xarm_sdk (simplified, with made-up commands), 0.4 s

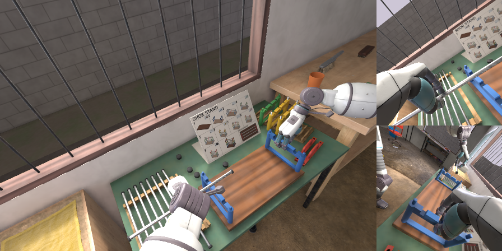R 568 -209 147, 2 3 -100, -1 100 3, 12, tips 21 41 153, 33 73 155, 8 73 155. L 564 355 222, 4 0 -100, -100 0 -4, 8, tips 22 -42 153, 34 -71 154, 9 -71 154. Base. Camera 211 444 918, 68 -30 -67, -51 -85 -13
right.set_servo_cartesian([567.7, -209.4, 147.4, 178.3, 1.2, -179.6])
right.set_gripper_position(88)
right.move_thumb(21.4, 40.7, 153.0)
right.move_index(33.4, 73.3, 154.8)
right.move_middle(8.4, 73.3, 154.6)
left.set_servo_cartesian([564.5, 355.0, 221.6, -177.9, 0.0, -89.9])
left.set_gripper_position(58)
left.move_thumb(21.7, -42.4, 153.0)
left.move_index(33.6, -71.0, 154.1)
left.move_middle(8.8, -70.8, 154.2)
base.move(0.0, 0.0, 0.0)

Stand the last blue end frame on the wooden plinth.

right.set_servo_cartesian([567.9, -209.6, 134.9, 178.3, 1.2, -179.6])
right.set_gripper_position(0)
right.move_thumb(21.6, 52.4, 149.9)
right.move_index(32.6, 67.9, 152.7)
right.move_middle(8.1, 67.6, 152.4)
left.set_servo_cartesian([564.6, 354.8, 222.2, -177.9, 0.0, -89.9])
left.set_gripper_position(0)
left.move_thumb(22.5, -53.8, 149.7)
left.move_index(32.7, -65.9, 152.4)
left.move_middle(9.0, -66.1, 151.9)
base.move(0.0, 0.1, 0.0)
